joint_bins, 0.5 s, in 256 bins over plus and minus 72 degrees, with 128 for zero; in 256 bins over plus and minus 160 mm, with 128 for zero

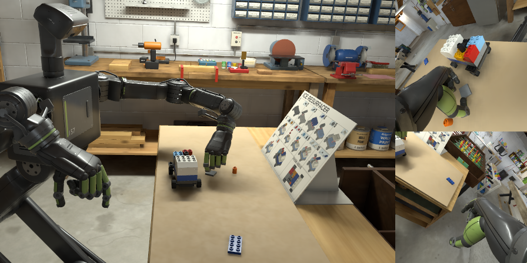R joints 147 101 -114 119 94 -86 6, 357 -417 186, 1 0 -100, 96 26 1, 49, tips 15 3 125, 15 90 125, 6 43 74, -10 40 66, -22 39 59. L joints 83 38 -84 75 118 -75 -68, 514 138 28, 0 1 -100, 18 98 1, 24, tips 16 -20 107, 16 -74 108, 7 -44 74, -10 -40 66, -22 -39 59. Torso joints 319. Base. Camera 710 -975 563, -21 92 -33, 97 24 5

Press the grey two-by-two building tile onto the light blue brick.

128 128 128 128 128 128 128 130 128 128 128 128 128 128 128 128 128 128 128 128 128 128 128 127 126 127 126 128 126 126 63 128 128 128 128 128 128 128 128 128 128 128 128 128 128 128 128 128 128 128
